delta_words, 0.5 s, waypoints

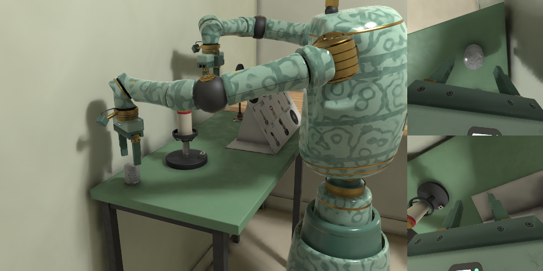R 20 308 1450, 0 100 -1, 58 1 82, 53. L -234 441 1099, -1 100 0, -56 0 83, 81. Base. Camera 528, -1 33 94, 100 3 0

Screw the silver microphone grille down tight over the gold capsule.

R right 0 L down 50 near 3 B500500500
